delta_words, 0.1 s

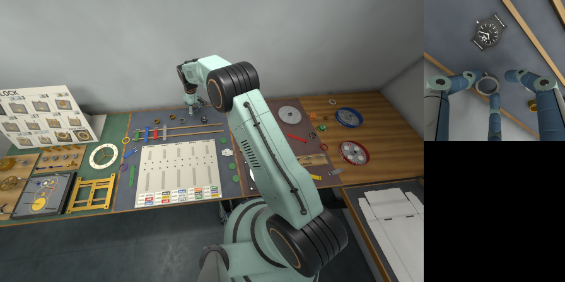R -106 659 545, -1 100 0, -92 0 -38, 40, tips 0 -29 146, 23 13 145, -24 15 146. Base. Head -6 63. Camera 1510, 0 89 46, 100 0 0

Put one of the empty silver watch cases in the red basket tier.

R right 7 up 2 near 3 close 15t500502500i500500500m503497499 B500500500
